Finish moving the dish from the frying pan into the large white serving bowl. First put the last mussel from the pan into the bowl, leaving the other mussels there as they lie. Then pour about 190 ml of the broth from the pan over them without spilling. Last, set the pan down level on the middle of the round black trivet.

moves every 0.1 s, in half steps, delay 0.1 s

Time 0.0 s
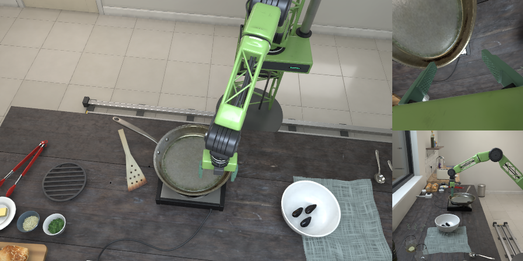C556 R531764381500600500600500491104e568652479

hold
R509500497 B500499499
R526500492500498500500 B500496496
R545500487500496500500 B500493491
R559500485500494500500 B500490488
R570500483500494500500 B500488486
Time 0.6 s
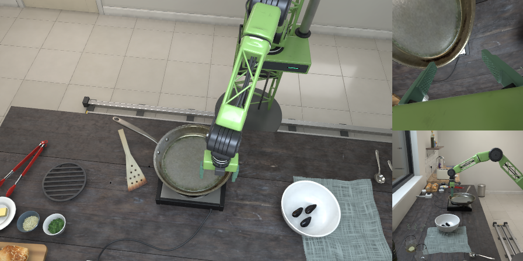C556 R532764380500600500600500491104e568652479

R574500481500494500500 B500487485
R572500481500494500500 B500487485
R563498484 B501489487
R548500489500496500500 B501492490
R530502492 B500495494
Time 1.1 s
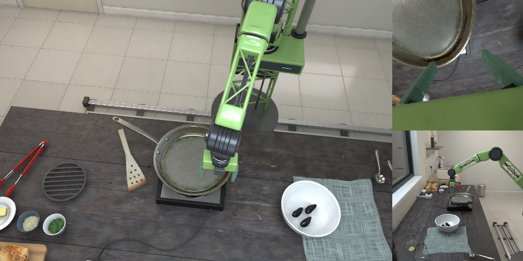C556 R531764380500600500600500490104e564651480

R512498498
hold
hold
hold
hold
R498502514500506498460
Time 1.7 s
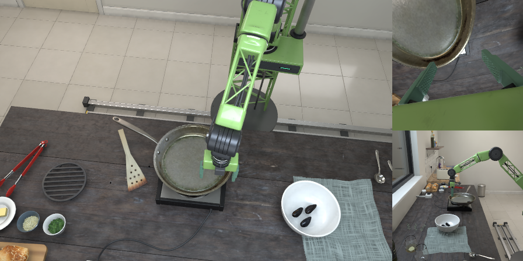C556 R531764381500600500600500491104e564651480

R497504532502516498460
R493506560505530497460
R493508582507540493460
R491508606509550491469
R496512619513556494500
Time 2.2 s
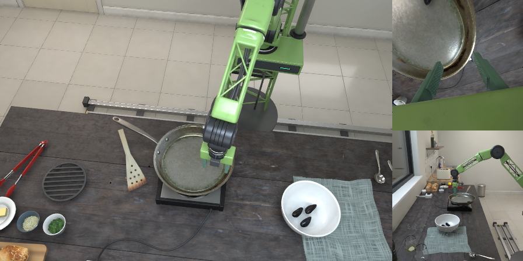C556 R530765393503600503596498471063e562645486

R499514621513558494500
R502514614513554494500
R504516594511542496500
R506518568509530497500
R506516539507518497500
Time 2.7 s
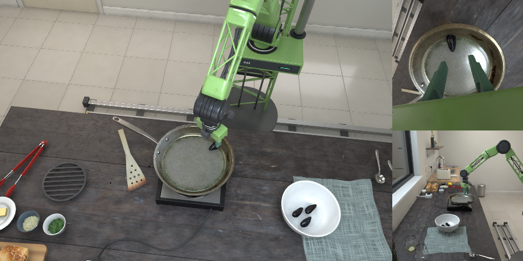C556 R529769423511599509570499429046e559635500

R503512517502508498500
R501508504
hold
R500500500
hold
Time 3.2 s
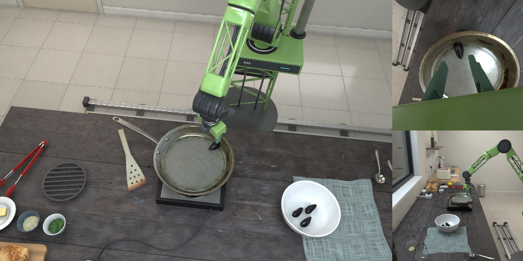C556 R530772428513599511564500423046e558634501

R500502500
R502512500
R504526501500498500500
R506546501500496500500
R508560503500496500500
R508564503
